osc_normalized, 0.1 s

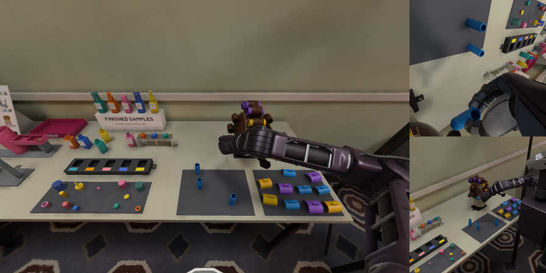R 535 -104 942, 85 -25 -47, 0 88 -47, 15, tips 12 25 104, 20 51 105, 5 53 105, -8 36 47, -18 35 42. Base. Head 0 42. Camera 135 -3 1337, 74 -1 -67, -1 -100 0

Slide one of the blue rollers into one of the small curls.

[0.007, -0.018, 0.023, -0.067, -0.075, 0.058, 1.00, 0.000, 0.000, 0.000, 0.000, 0.000, 0.000, 0.000, 0.000, 0.000, 0.000, 0.000, 0.000, 0.000, 0.000, 0.000, 0.000, 0.000, 0.000, 0.000, 0.000]
